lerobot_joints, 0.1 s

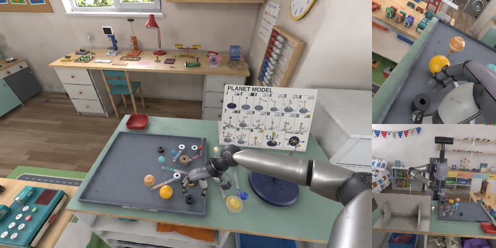R joints 90 60 70 107 -56 -46 -31, 407 -79 866, -35 16 -92, 42 91 0, 40, tips 13 13 104, 20 66 105, 5 66 105, -9 34 55. Torso joints 757. Base. Head -8 41. Camera 134 -14 1439, 75 -10 -65, -14 -99 0
{"j1.pos": 90.2, "j2.pos": 59.8, "j3.pos": 70.3, "j4.pos": 107.5, "j5.pos": -55.6, "j6.pos": -45.6, "j7.pos": -31.4, "grip.pos": 50, "thumb_x.pos": 12.7, "thumb_y.pos": 13.0, "thumb_z.pos": 104.3, "index_x.pos": 20.3, "index_y.pos": 65.9, "index_z.pos": 105.5, "middle_x.pos": 5.1, "middle_y.pos": 65.6, "middle_z.pos": 105.5, "ring_x.pos": -8.8, "ring_y.pos": 34.1, "ring_z.pos": 55.3, "t1.pos": 757.3, "forward.pos": 0.0, "left.pos": 0.0, "turn_left.pos": 0.0, "pan.pos": -8.0, "tilt.pos": 40.9}

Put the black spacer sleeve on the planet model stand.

{"j1.pos": 87.3, "j2.pos": 56.2, "j3.pos": 69.4, "j4.pos": 104.5, "j5.pos": -55.7, "j6.pos": -42.4, "j7.pos": -32.8, "grip.pos": 50, "thumb_x.pos": 12.8, "thumb_y.pos": 13.0, "thumb_z.pos": 104.3, "index_x.pos": 20.3, "index_y.pos": 66.2, "index_z.pos": 105.4, "middle_x.pos": 5.2, "middle_y.pos": 66.2, "middle_z.pos": 105.5, "ring_x.pos": -8.7, "ring_y.pos": 34.2, "ring_z.pos": 54.7, "t1.pos": 757.3, "forward.pos": 0.0, "left.pos": 0.0, "turn_left.pos": 0.0, "pan.pos": -8.0, "tilt.pos": 40.9}
